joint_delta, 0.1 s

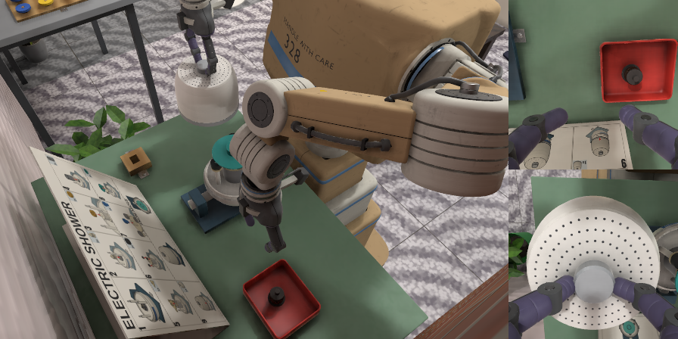R joints 141 28 -101 134 -67 38 111, 260 -181 261, 1 0 -100, 1 100 0, 28, tips 0 -22 145, 0 23 146. L joints 127 25 -118 111 -67 25 84, 370 203 185, 0 -1 -100, 1 100 -1, 44, tips 0 31 146, 0 -30 146. Torso joints 463. Base. Camera 565 477 831, -33 -49 -80, -83 56 0

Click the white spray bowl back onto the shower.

R551460519409474588459486t500533482i500452470 L500500500500500500499501t500500500i500499500 B500500500
